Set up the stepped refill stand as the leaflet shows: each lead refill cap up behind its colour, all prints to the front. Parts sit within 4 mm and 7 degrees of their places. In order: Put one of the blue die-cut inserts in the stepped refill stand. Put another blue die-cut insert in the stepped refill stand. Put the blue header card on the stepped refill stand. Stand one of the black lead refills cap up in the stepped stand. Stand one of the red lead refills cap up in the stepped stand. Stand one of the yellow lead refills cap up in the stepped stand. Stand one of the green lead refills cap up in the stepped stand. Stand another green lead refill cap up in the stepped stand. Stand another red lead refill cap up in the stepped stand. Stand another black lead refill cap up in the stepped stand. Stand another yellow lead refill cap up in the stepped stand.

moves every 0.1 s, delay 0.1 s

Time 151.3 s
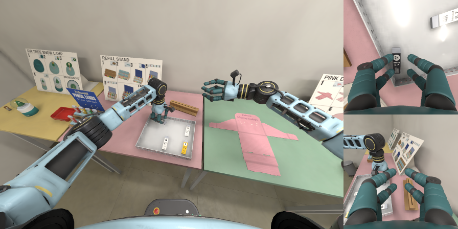C549 R539583357414526544544495590016t519484631i519516631m481516632r481484631e617567262 L481633353498600498452497412027t518521631i519478631m481478631r481522631e434580294 E501549

L493514497
L497511498
L499508498
L499505498
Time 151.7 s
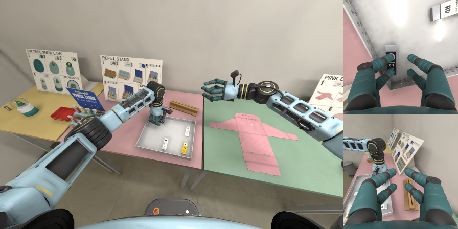C549 R539583357414526544544495590016t519484631i519516631m481516632r481484631e617567262 L479638352497600494453493412027t518521631i519478631m481478631r481522631e434581293 E501549

L498503496t500501500
L497503492
L497503488
L497503484i500499500
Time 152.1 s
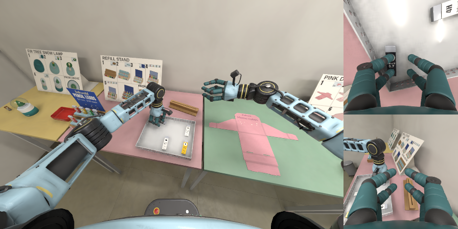C549 R539583357414526544544495590016t519484631i519516631m481516632r481484631e617567263 L478638352497600495453494412027t518522631i519479631m481478631r481522631e433582293 E501549

L496503482
L497503483e489503496
L497502487m500499501
L498500492i500500501
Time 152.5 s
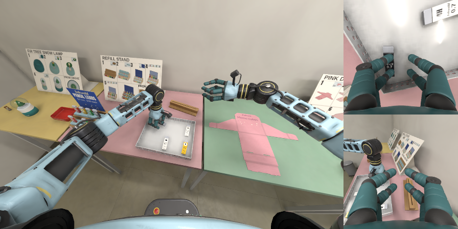C549 R539583357414526544544495590016t519484631i519516631m481516632r481484631e617567263 L478638347497600496453495412029t518522631i519478631m481478631r481522631e429584292 E501549

L498498496
L501493501500500500500
L505489505501500499500
L514487508504500498500
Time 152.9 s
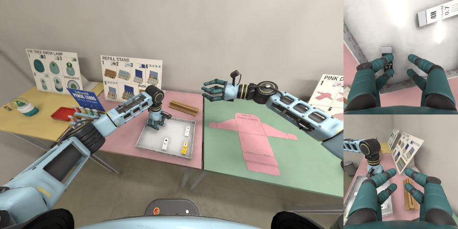C549 R539583357414526544544495590016t519484631i519516631m481516632r481484631e617567263 L478638346497600495453494412029t518522631i519477631m481477632r481522631e428584291 E501549

L519490509505500497500m500501500
L517494507505500498500
Lm500501499
L503498501502500499500
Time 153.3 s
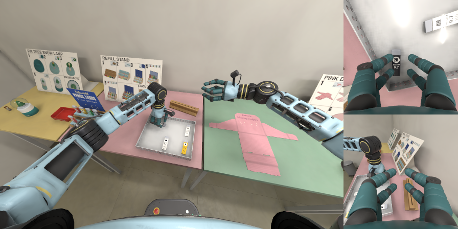C549 R539583357414526544544495590016t519484631i519516631m481516632r481484631e617567262 L483635348499600499453499412029t518522631i519477632m481478632r481522631e431582293 E501549

hold
hold
hold
hold
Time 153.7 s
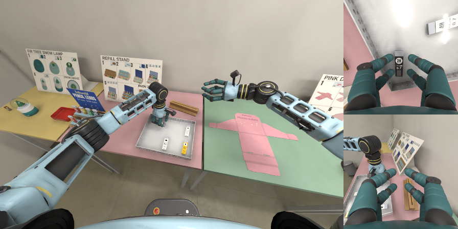C549 R539583357414526544544495590016t519484631i519516631m481516632r481484631e617567262 L484635349500600501453500412029t518522631i519477632m481478631r481522631e431582293 E501549

hold
L498501499
hold
hold
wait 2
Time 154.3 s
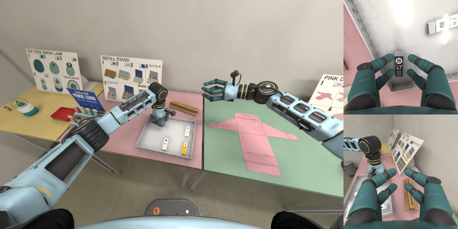C549 R539583357414526544544495590016t519484631i519516631m481516632r481484631e617567262 L484635349500600501453500412029t518522631i519477632m481478631r481522631e431582292 E501549

L499504500
L499510501499501500500
L499515501
L499517501
L499513500
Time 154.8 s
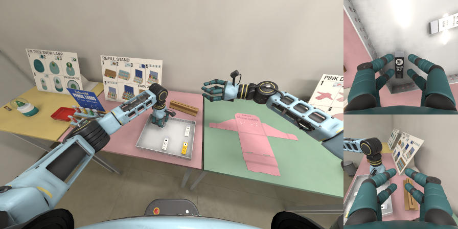C549 R539583357414526544544495590016t519484631i519516631m481516632r481484631e617567262 L484637350500600500452500412029t518522631i519477632m481478631r481522631e432583292 E501549

L499509499
hold
hold
hold
